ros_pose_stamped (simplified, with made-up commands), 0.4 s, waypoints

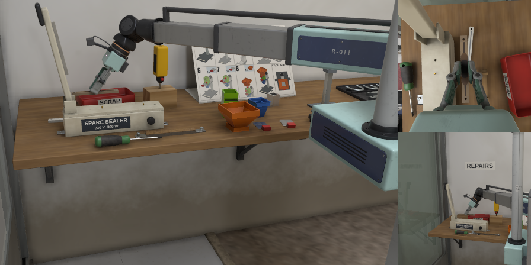R 705 675 876, 0 57 -82, 100 0 0, 15. Base. Camera -733 817 1296, 88 -31 -37, -32 -95 3
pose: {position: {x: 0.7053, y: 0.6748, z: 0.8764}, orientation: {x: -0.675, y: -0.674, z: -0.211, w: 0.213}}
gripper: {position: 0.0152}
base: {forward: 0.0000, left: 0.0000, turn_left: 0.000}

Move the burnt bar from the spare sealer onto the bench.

pose: {position: {x: 0.7865, y: 0.7516, z: 0.8606}, orientation: {x: -0.675, y: -0.673, z: -0.213, w: 0.213}}
gripper: {position: 0.0119}
base: {forward: -0.0001, left: 0.0000, turn_left: 0.000}
